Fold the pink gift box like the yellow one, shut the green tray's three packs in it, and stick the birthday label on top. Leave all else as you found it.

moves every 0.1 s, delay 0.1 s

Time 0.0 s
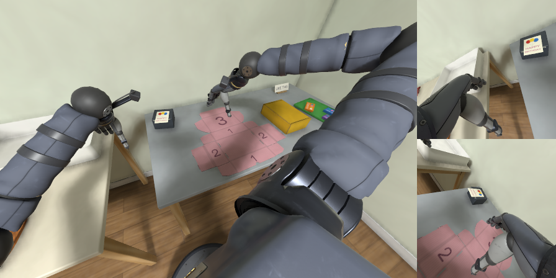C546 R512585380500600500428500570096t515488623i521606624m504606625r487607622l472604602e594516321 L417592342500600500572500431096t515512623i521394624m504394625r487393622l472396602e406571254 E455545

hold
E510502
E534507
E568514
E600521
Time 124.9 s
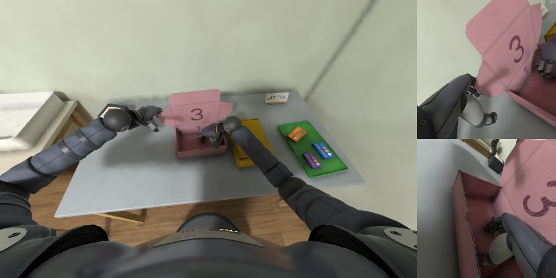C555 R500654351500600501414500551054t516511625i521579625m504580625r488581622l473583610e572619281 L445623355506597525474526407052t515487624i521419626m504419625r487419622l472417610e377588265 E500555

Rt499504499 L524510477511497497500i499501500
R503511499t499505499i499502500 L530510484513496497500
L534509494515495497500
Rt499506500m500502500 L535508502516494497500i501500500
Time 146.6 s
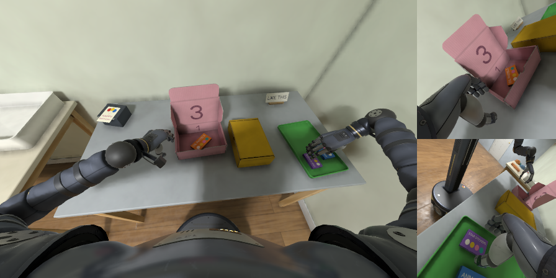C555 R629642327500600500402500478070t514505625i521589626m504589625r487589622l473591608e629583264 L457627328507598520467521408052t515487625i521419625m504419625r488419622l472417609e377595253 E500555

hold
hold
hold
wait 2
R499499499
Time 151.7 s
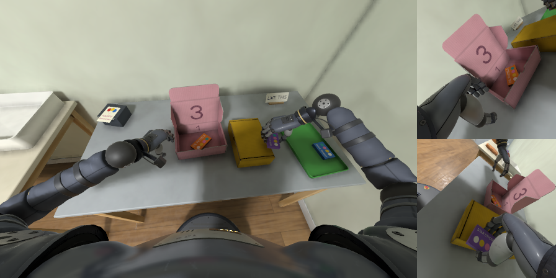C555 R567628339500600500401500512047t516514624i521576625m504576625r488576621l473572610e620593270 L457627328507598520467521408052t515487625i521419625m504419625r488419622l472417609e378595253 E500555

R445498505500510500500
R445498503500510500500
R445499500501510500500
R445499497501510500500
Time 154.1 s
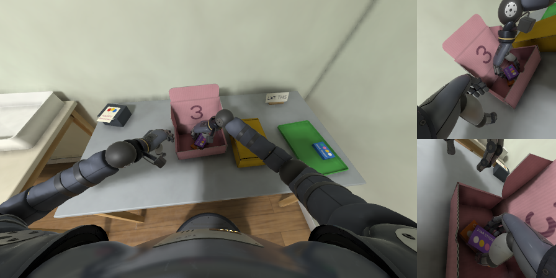C555 R492650353500600500409500541061t516508624i521583625m504584625r488584622l473582610e573610293 L457627328507598520467521408052t515487625i521419625m504419625r488419622l472417609e378595253 E500555

R505462496l500503500
R509454491l500503500
R517457483t500501500
R526468476t500497500i500505500m500504500r500504500l500504499
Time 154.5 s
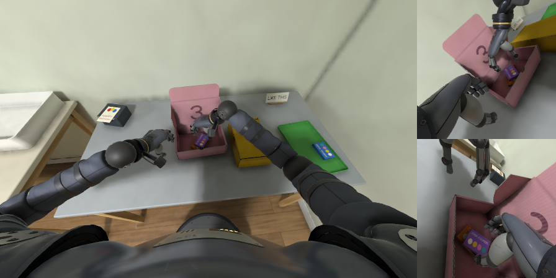C555 R494633350500600500409500541065t515507624i521586625m504586625r488587622l473588609e578606295 L457627328507598520467521408052t515487625i521419625m504419625r488419622l472417609e378595253 E500555

R536483472t500488500i500513500m500513500r500512500l499510496
R543494474t500482499i500519499m500519500r500516500l499515493
R548500482499502500500
R552501492499505500500r500508500l500507496
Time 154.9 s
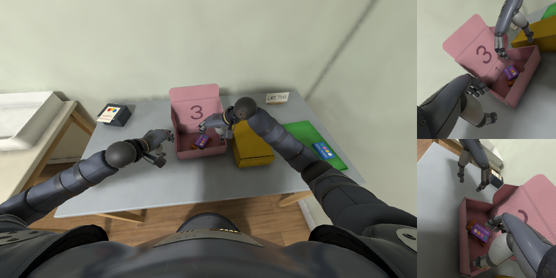C555 R510626340500600501409500542094t515493624i522602625m504601626r488600622l472599605e595606286 L457627328507598520467521408052t515487625i521419625m504419625r488419622l472417609e378595253 E500555

R553501501499508500500r500505500l500502499
R553501506500510500500l500500501
R552501507500511500500
R553501507500511500500l500501500
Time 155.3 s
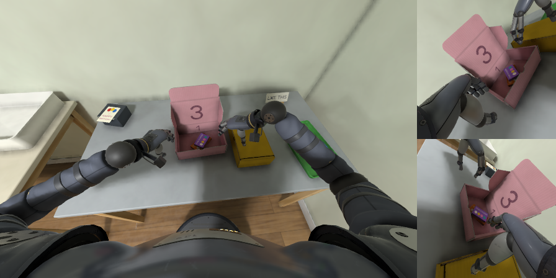C555 R533627340500600500415499553096t515489623i522606624m504605625r487607622l472604603e610602275 L457627328507598520467521408052t515487625i521419625m504419625r488419622l472417609e378595253 E500555

R553501506499511500500
R553501504499511499500
R553502503500512499500
R553502502500512500500
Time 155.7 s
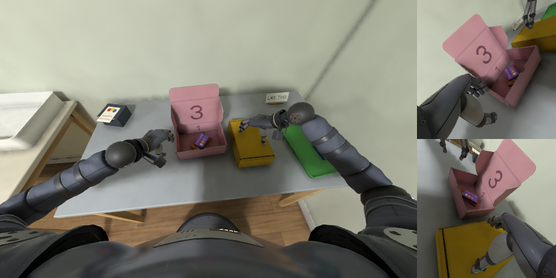C555 R555627343500600500425500566096t515489623i522606624m504605625r487607622l472604602e622595264 L457627328507598520467521408052t515487625i521419625m504419625r488419622l472417609e378595253 E500555

R553502501500511500500
R553501500500511499500
R553502500500511499500
R553502499500511500500
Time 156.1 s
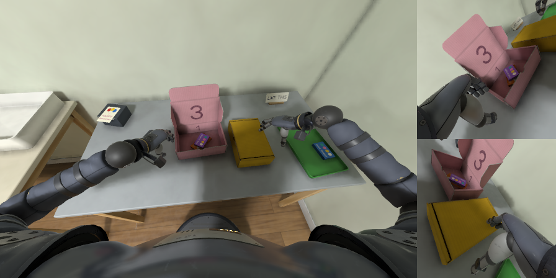C555 R578628343500600500438500578096t515489623i522606624m504605625r487607622l472605602e630586254 L457627328507598520467521408052t515487625i521419625m504419625r488419622l472417609e378595253 E500555

R553502499500511500500
R553502499500511500500
R553503499500511500500
R553503498500511499500
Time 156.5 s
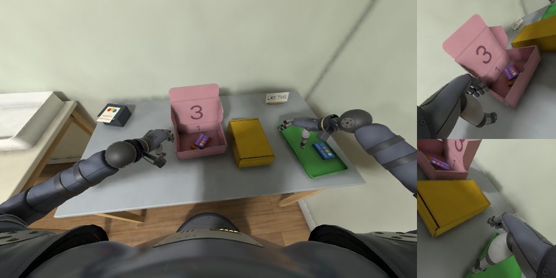C555 R601629343499600500451500587096t515489623i522606624m504605625r487607622l472605602e636577245 L457627328507598520467521408052t515487625i521419625m504419625r488419622l472417609e378595253 E500555

R552504498500511499500
R552505498500511500500
R552507498500511500500
R552509499499511500500
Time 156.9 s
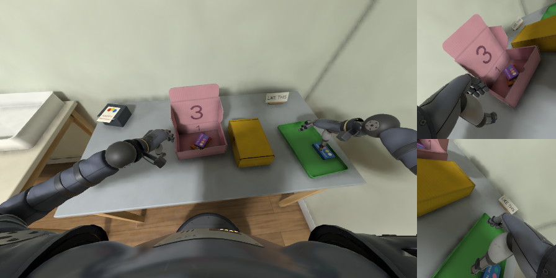C555 R624631342499600500466500594096t515489623i522606624m504605625r487607622l472605602e638571242 L457627328507598520467521408052t515487625i521419625m504419625r488419622l472417609e378595253 E500555

R551513499500508499500
R547517499500505499500
R535521499
R521521499
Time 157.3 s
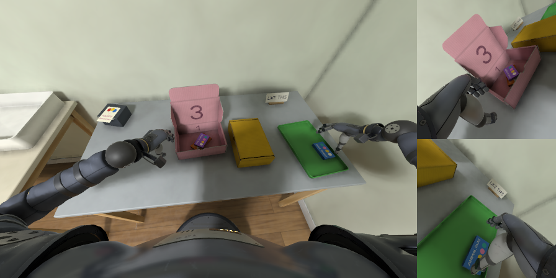C555 R645637342500600500476500597096t515489623i521606624m504605625r487607622l472605602e636577243 L457627328507598520467521408052t515487625i521419625m504419625r488419622l472417609e378595253 E500555

R509514499
hold
hold
R500499500
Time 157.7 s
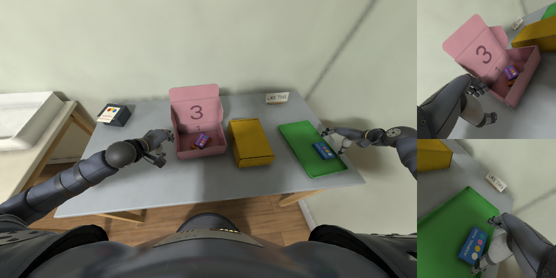C555 R649642342500600500476500597096t515489623i521606624m504605625r487607622l472605602e635580244 L457627328507598520467521408052t515487625i521419625m504419625r488419622l472417609e378595253 E500555

R500501500
R500507500
R500514500
R500517500
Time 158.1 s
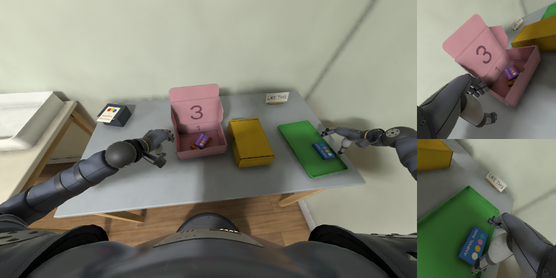C555 R649644342500600500476500597096t515489623i521606624m504605625r487607622l472605602e634581245 L457627328507598520467521408052t515487625i521419625m504419625r488419622l472417609e378595253 E500555

R499518500
R499519500
R500520500
R500513500
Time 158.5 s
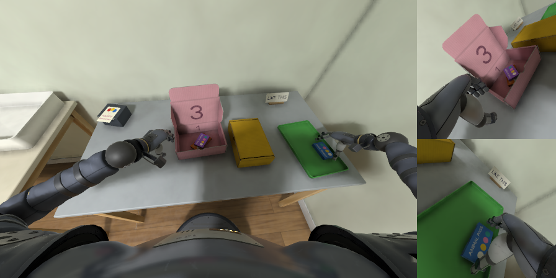C555 R648652342500600500476500597096t515489623i521606624m504605625r487607622l472605602e631587246 L457627328507598520467521408052t515487625i521419625m504419625r488419622l472417609e378595253 E500555

R500505500
R500501500
Rt500503501i500496501m499496500r500496500l500497502
Rt500511501i500488501m499488500r500488500l500491505
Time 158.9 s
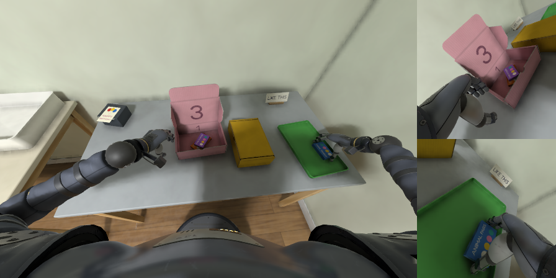C555 R649654342500600500476500597096t515489623i521605625m504605625r487606622l472604602e631587247 L457627328507598520467521408052t515487625i521419625m504419625r488419622l472417609e378595253 E500555

Ri500488501
Rt500501500i500491500m500488500r500489500l500491504
Rt499502500i500499500m500499500r500501500l500494502
Rt499510502i499498501r501500500l500498501
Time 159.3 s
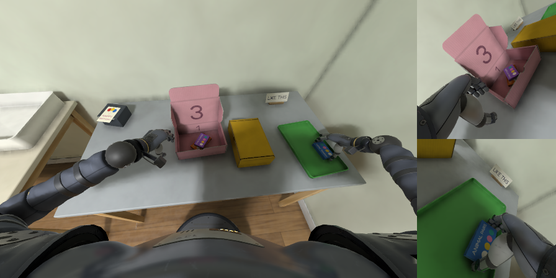C555 R649654342500600500476500597091t516490623i521595625m504596625r487595622l472593608e631587247 L457627328507598520467521408052t515487625i521419625m504419625r488419622l472417609e378595253 E500555

Rt500519503i499496501m500500501
Rt501520503i499493502m500498501r500499500
Rt500517502i500491501m501496500r500497500
hold
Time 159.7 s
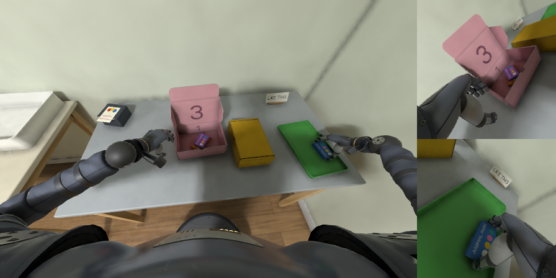C555 R649654342500600500476500597088t516495624i521598625m504598625r488598621l472593608e631587247 L457627328507598520467521408052t515487625i521419625m504419625r488419622l472417609e378595253 E500555

R500498500i500490501
R500487500m500495501r500496501
R500474500
R500467500
R500469500
